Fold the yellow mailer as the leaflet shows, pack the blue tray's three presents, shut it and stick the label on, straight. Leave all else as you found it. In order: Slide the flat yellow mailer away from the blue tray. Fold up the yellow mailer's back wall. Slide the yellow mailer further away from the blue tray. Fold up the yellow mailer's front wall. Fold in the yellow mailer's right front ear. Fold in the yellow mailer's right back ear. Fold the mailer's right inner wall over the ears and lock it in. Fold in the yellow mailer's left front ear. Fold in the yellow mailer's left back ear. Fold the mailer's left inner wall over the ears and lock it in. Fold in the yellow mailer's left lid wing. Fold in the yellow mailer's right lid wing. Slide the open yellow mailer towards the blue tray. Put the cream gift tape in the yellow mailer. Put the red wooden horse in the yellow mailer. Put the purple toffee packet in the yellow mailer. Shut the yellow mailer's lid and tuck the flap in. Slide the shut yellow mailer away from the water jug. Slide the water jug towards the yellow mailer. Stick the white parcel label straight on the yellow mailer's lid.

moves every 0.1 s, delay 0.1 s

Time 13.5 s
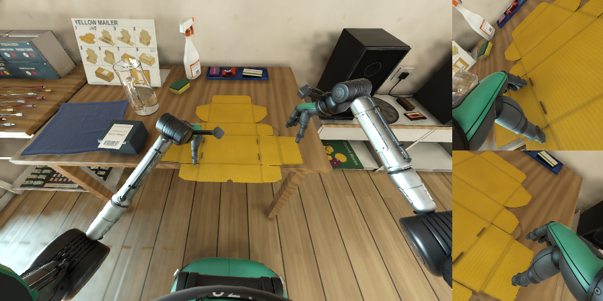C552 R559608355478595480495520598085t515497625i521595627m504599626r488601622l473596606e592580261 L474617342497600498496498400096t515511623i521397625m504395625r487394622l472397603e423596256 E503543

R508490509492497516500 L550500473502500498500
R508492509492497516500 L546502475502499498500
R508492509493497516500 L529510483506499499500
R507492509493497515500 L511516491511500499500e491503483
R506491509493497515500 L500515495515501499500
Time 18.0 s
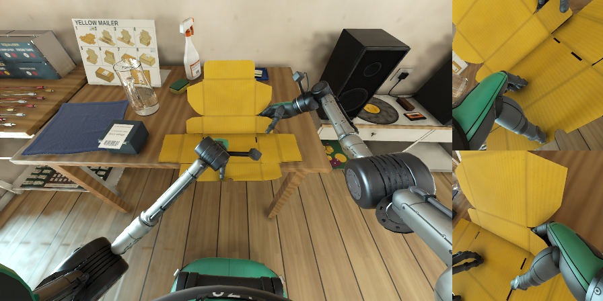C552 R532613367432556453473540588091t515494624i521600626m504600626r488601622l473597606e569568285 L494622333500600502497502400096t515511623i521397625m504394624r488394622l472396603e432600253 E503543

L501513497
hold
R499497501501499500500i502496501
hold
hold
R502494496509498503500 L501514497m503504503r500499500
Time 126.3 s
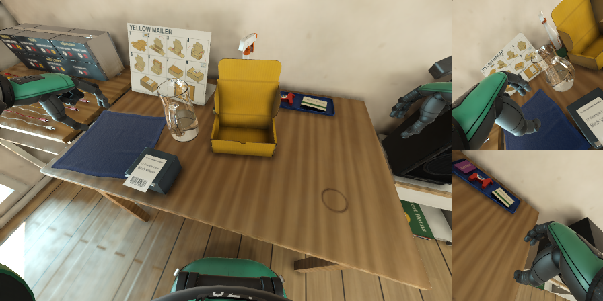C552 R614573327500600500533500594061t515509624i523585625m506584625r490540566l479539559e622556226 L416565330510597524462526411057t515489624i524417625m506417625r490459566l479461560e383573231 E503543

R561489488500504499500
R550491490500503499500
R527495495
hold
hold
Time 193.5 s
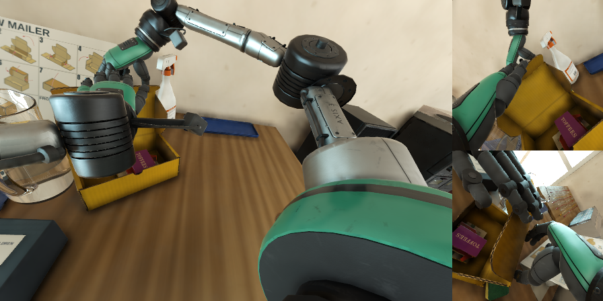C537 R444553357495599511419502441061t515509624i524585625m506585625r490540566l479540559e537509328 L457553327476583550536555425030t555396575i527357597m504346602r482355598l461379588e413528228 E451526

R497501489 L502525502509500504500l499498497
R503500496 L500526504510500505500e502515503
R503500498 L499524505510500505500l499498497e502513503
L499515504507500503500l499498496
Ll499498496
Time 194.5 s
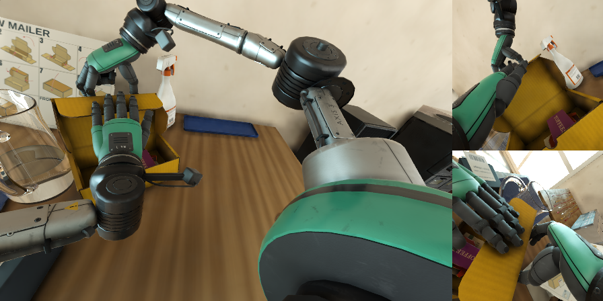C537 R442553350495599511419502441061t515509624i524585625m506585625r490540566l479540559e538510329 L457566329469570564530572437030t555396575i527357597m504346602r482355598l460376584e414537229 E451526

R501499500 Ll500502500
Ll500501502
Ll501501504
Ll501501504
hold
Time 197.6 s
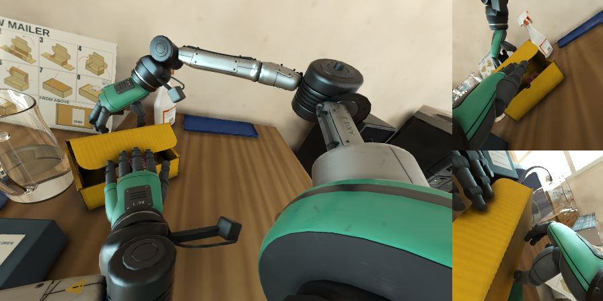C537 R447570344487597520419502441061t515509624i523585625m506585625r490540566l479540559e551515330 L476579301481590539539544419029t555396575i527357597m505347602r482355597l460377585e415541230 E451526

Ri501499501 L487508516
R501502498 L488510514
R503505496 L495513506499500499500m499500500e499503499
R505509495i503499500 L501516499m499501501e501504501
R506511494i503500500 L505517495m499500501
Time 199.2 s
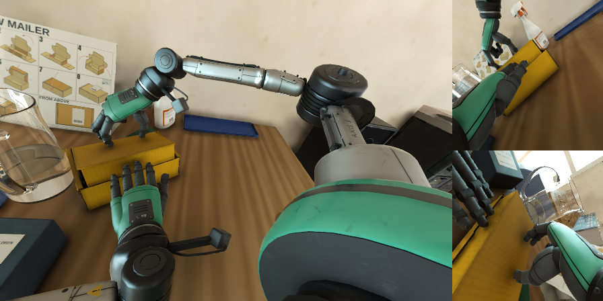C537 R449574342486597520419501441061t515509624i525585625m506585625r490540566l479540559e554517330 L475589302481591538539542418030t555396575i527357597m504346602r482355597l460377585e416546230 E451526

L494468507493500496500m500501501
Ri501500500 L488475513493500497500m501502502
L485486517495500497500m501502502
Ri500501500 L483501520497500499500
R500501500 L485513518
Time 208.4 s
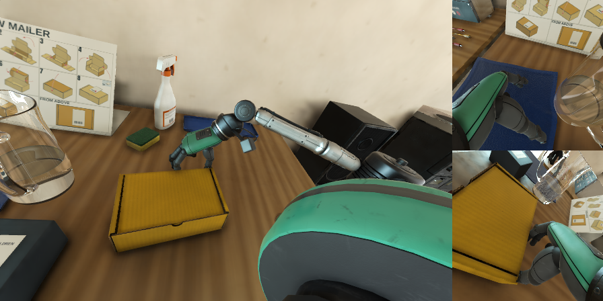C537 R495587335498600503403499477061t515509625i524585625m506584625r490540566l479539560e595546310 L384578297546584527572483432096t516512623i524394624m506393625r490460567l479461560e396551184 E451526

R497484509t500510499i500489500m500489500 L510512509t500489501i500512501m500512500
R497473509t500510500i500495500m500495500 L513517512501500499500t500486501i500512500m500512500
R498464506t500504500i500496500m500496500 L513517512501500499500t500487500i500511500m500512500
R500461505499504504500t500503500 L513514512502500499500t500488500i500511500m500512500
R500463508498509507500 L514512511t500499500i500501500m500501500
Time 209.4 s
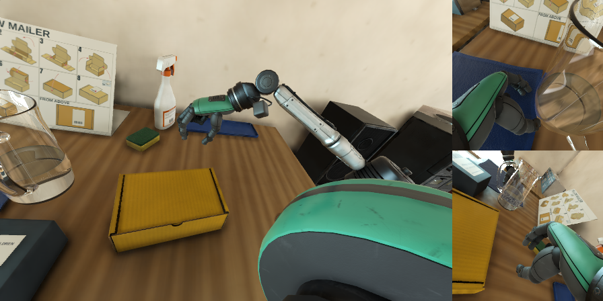C537 R493565344480598500402480501037t515521624i524573625m506573625r490540566l479539560e596549309 L395588307548582529571483432056t515488625i524418626m506417625r490460566l479461559e398557191 E451526

R500500500500500500500m500501501r500500501 L510500509t502488499i500506500m500505499r500500497l501500497
L512500510t504485499i500507500m500507499l501500497
Rl500499500 L514501512t506501501i500498500m501500500r500500501l500500501
L516501514t508503501i500496500m500498501l500500502
R501501501 L517501515e502498512
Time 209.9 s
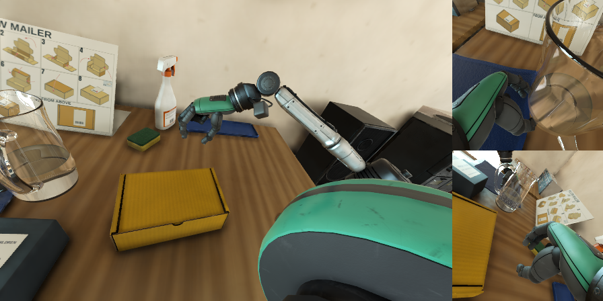C537 R493565344479598501402479502038t515521624i524573625m506573625r490540566l479539560e596550309 L399588311548583529571483432048t508484623i523421625m506422625r490460564l479461557e399557195 E451526

L517501514t511502501m500499500
L517500513t513499501
L516500512t515498502i501500500
L514500512t511496501m500501500
L511500510t507491500i500504500m500504499r500500498l500500499
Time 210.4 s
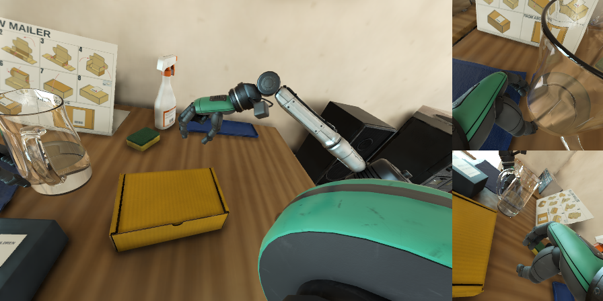C537 R493565344479598501402479502038t515521624i524573625m506573625r490540566l479539560e596550309 L405588316548583529571483431058t509491624i523418625m506419625r490460566l479461559e400556200 E451526

L508499507t505490500r500500497l500500498
L507499505l501500497
Lt506491500m500501500r500500497
L504500503l500499498
Lr500499498
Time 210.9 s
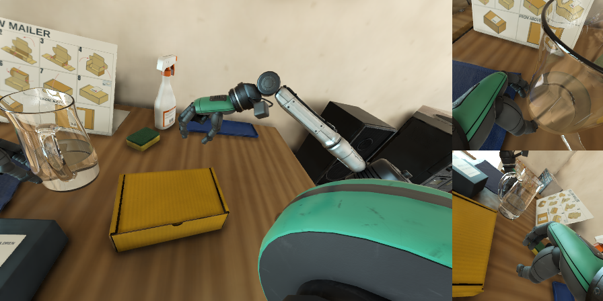C537 R493565344479598501402479502038t515521624i524573625m506573625r490540566l479539560e596550308 L408588318548583529571483432054t509489624i523417626m506423624r490460563l479461557e401557202 E451526

L501499501i500505500m500501500r500499498l500499498
L493496493t505492500i500506500
L481491484
L474487473499503502500t503493499i500505499m500503500
L473485467497507506500t501493499i500505499m500505500
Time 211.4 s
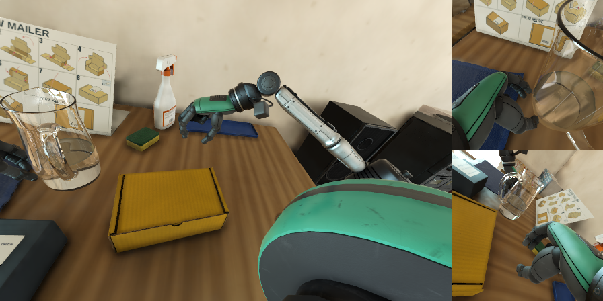C537 R493565344479598500402479502038t515521624i524573625m506573625r490540566l479539560e596549308 L405587315548582529571483432043t514481624i523422626m506424624r490459560l479460554e400556199 E451526

L476485462495513511500t500502501i500501500m500499501r500501504l500501504e490485475
Re501497500 L485489472495512509500t500500501i500504501m500502501r500501506l500501506
L494495487497507504500i500500501m500500501
L500499498499502501500t501492499i500503500m500504499r500500501l501500501
Lt500499500m500501500r500500501l501500500
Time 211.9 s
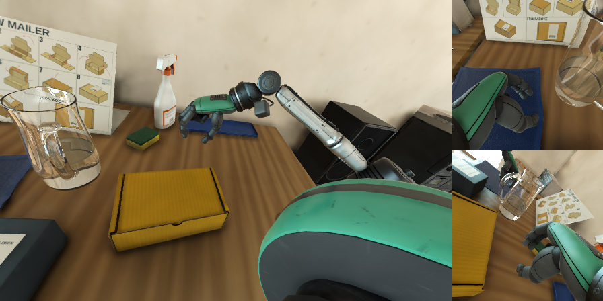C537 R493564344479598500402479502038t515521624i524573625m506573625r490540566l479539560e597548308 L395581301542589518562487422037t515479624i523427626m506427625r490460566l478461559e396551189 E451526

Lt500495499i500505499m500503499r500500499l500500499
Lt500503501i500501500m500500501r500500501l500500501
L498498495499502502500
L495496487498506505500m500499500
L491492477496512509500t500501500
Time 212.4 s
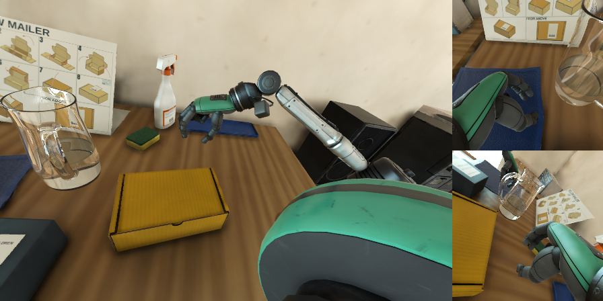C537 R493564344479598500402479502038t515521624i524573625m506573625r490540566l479539560e596548308 L395581300541590516561487422032t515477625i523430625m506429626r490460566l479461560e396551189 E451526

L488489466493517513500
L486486460492521517500
L485486457491522518500
L486487457491523518500
L486487457491523517500
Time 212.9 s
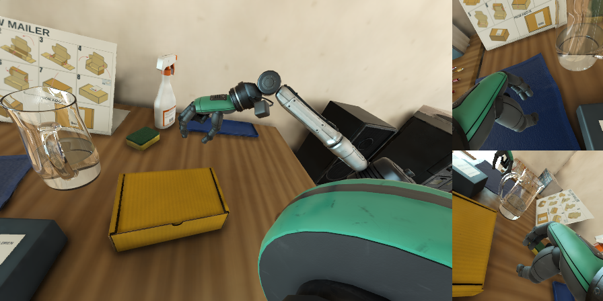C537 R493564344479598500402479502038t515521624i524573625m506573625r490540566l479539560e596548308 L388576283519598497538489408034t515478625i523429625m506429625r490460566l479461560e395546179 E451526

L486487457491522518500e501486473
L486487457491522518500
L487488456491522518500
L487489456490523517500
L487488456490523517500
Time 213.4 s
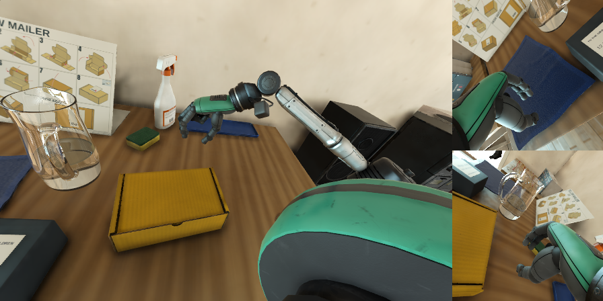C537 R493565344479598500402479502038t515521624i524573625m506573625r490540566l479539560e596548308 L379570260482597481504481402034t515478625i523429625m506429625r490460566l479461560e395540165 E451526

L486488455491522517500
L489491464493517514500
L495496482496509507500
L499499496
hold
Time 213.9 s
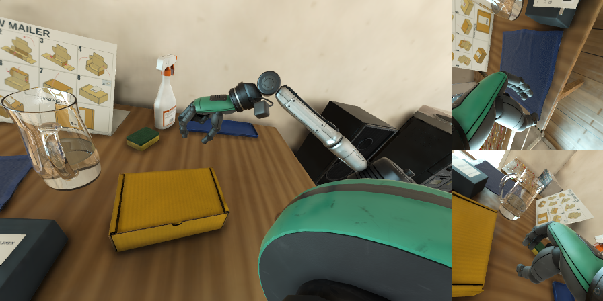C537 R493565344479598501402479502038t515521624i524573625m506573625r490540566l479539560e596549308 L373565241452585480480467408034t515478625i523429625m506429625r490460566l479461560e400537151 E451526

hold
B498502497
B491507488
B481514474
B471522461
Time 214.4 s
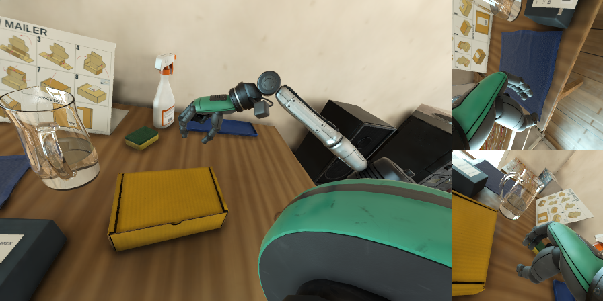C537 R493565344479598500402479502038t515521624i524574625m506573625r490540566l479539560e597548307 L373565241452585479480466408034t515478625i523429625m506429625r490460566l479461560e400537150 E451526

B463529451
B457533443
B455536438
B455537437
B456536439
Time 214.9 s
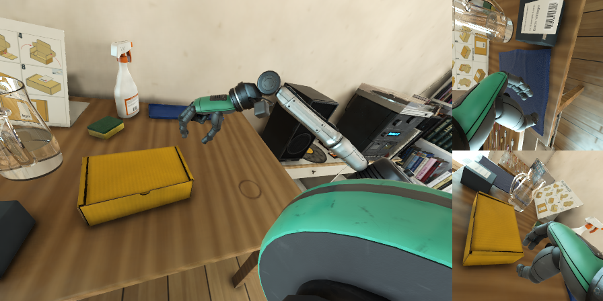C537 R493565344479598500402479502038t515521624i524574625m506573625r490540566l479539560e596548308 L373565241452586479480467408034t515478625i523429625m506429625r490460566l479461560e399537151 E451526

B460532444
B466527453
B474520464
B483512477
hold
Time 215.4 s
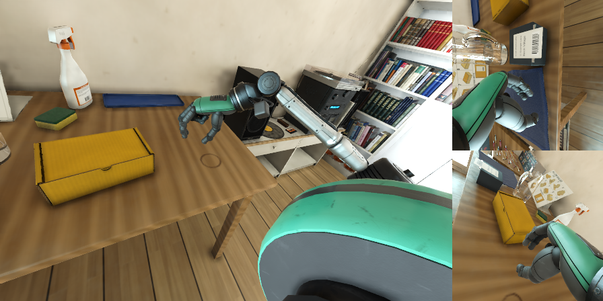C537 R493564344479598501402479502038t515521624i524573625m506573625r490540566l479539560e596549309 L373565241452586480480467408034t515478625i523429625m506429625r490460566l479461560e399537151 E451526

hold
hold
hold
hold
hold
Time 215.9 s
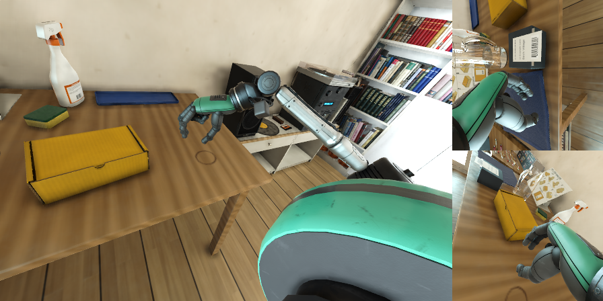C537 R493565344479598500402479502038t515521624i524573625m506573625r490540566l479539560e597548308 L373565241453586479480466408034t515478625i523429625m506429625r490460566l479461560e400537150 E451526

hold
hold
hold
hold
R500498500 L500498500
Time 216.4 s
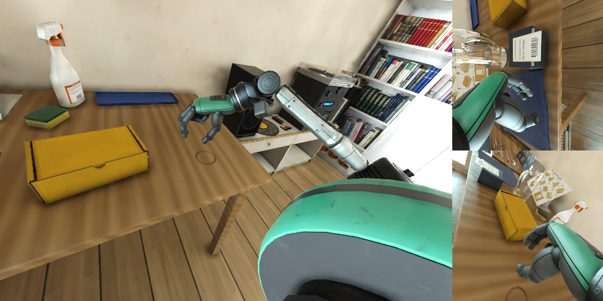C537 R493565344479598500402479502038t515521624i524573625m506573625r490540566l479539560e596548308 L373565241452586479480467408034t515478625i523429625m506429625r490460566l479461560e400537151 E451526

R501493500e499501500 L501493500e501499501
R501485499e498497499 L501485499e502495501
R501477499501500501500e499488499 L501477499501500501500e504488501
R502473498e498483500 L502472499e504486503
R501472499e498481500 L501472499e504485504
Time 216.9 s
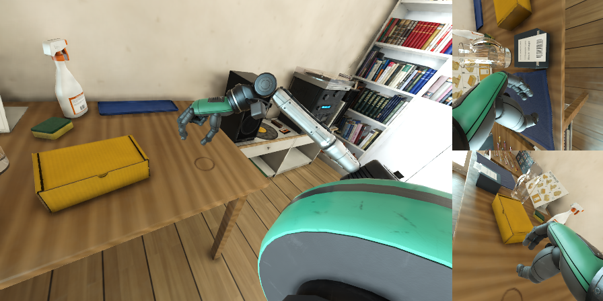C536 R490565346478598501402478501038t515521624i524573625m506573625r490540566l479539560e593554311 L370564243452585480481467407034t515478625i523429625m506429625r490460566l479461560e398542153 E451526

R500474500e499478500 L500475500e504483504
R500478500e500478499 L500478501e504482503
R500480500e500479499 L500480500e504483503
R500480501e500479499 L500481500e505484502
R500481500e500479499 L500481500e505484502
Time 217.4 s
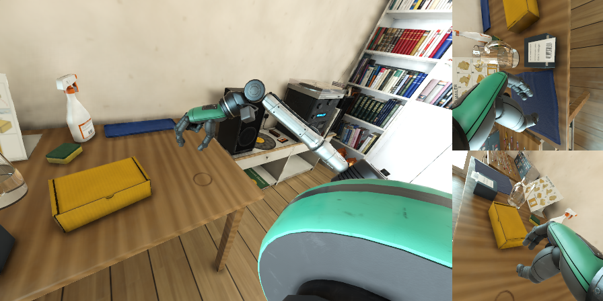C533 R484566351478598501402478500038t515521624i524573625m506573625r490540566l479539560e586557317 L365566246452585479482467407034t515478625i523429625m506429625r490460566l479461560e396548159 E451526

R500481500e500480498 L500481501e505484503
R500481500e499481499 L500481500e505484504
R500482501e497484499 L499483500e505486504
R500488501e496489498 L500488500e505488503
R499495501499500499500e495498498 L499496501499500499500e504495504
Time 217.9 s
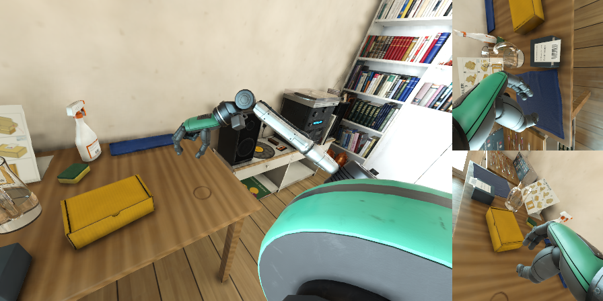C531 R479570355479598501402479500038t515521624i524573625m506573625r490540566l479539560e580561321 L360570250452585479482467407034t515478625i523429625m506429625r490460566l479461560e394553164 E451526

R499500500 Le502500503
hold
hold
hold
E501500
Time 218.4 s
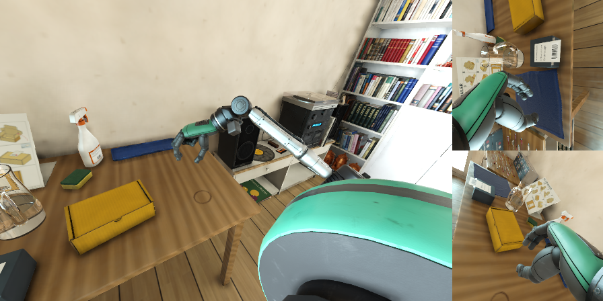C531 R477573356480598500402480500038t515521624i524573625m506573625r490540566l479539560e578563321 L359573251453586478482467408034t515478625i523429625m506429625r490460566l479461560e394555166 E451526

E513502
E538507
E572513
E605520
E631524
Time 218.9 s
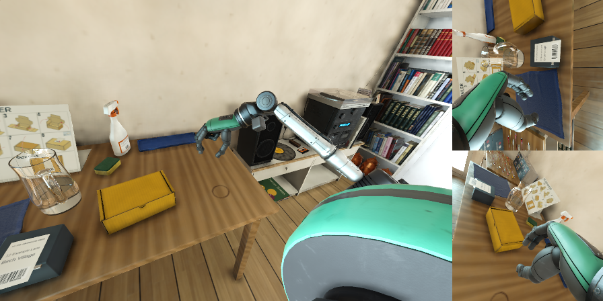C534 R500572358480598503403479516038t515521624i524573625m506573625r490540566l479539560e593562307 L365572275450586487466467412034t515478625i523429625m506429625r490460566l479461560e385554185 E461528

E644527
E643527
E627524
E599518
E563511
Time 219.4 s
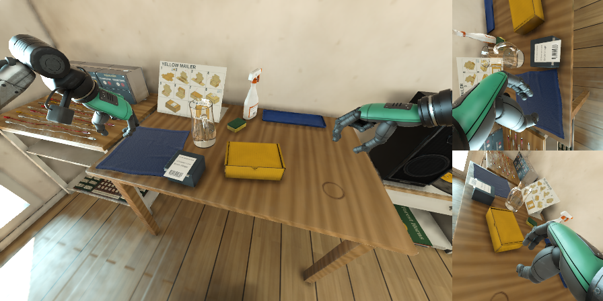C543 R584568328487598516437479575038t515521624i524573625m506573625r490540566l479539560e623558228 L427568350453586522418467454034t515478625i523429625m506429625r490460566l479461560e385550269 E501535

hold
hold
hold
hold
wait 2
L505509493505510506500
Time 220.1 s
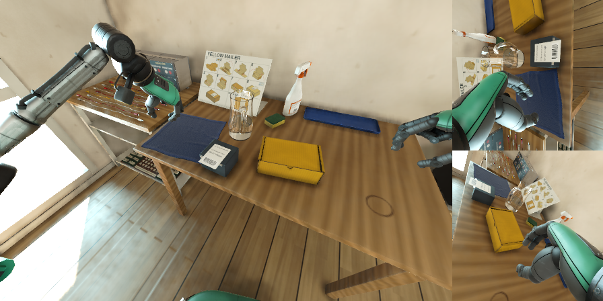C544 R599568313489598518449479584038t515521624i524573625m506573625r490540566l479539560e621558209 L448568360457586529411467468034t515478625i523429625m506429625r490460566l479461560e394550287 E511537

L510518487510520513500
L513523484513525516500
L512522484513525516500
L511523484513525516500
L511524485513525516500
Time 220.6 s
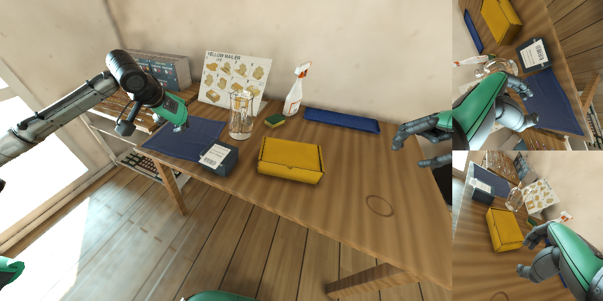C544 R599568313489598518449479584038t515521624i524573625m506573625r490540566l479539560e621558209 L452575356454569556413452489034t515478625i523429625m506429625r490460566l479461560e390551282 E511537

L510524486513525516500
L510523486512525516500
L510523485512525516500
L510523486512525516500
L509523486513525516500
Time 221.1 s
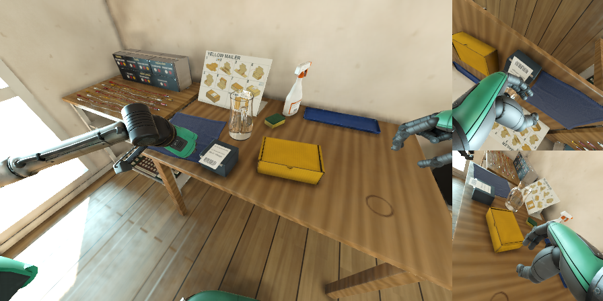C544 R599568313489598518449479584038t515521624i524573625m506573625r490540566l479539560e621558209 L458587350470541586431428511034t515478625i523429625m506429625r490460566l479461560e385552275 E511537

L508523487513525516500
L508523487512525516500
L508523488512525516500
L509523488512525515500
L508523488513525516500
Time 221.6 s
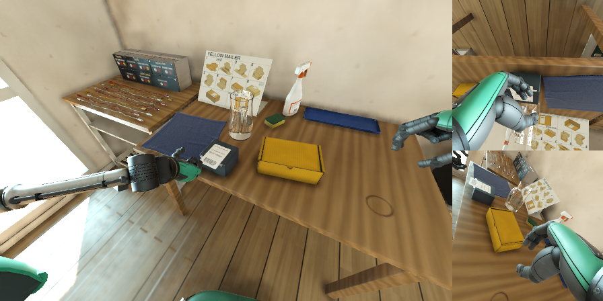C544 R599568313489598518449479584038t515521624i524573625m506573625r490540566l479539560e621558209 L464598344504516599462409516034t515478625i523429625m506429625r490460566l479461560e381553268 E511537

L508523489513525516500
L508523490512524516500
L510525496511521514500
L510525501509518511500
L507516502505511506500
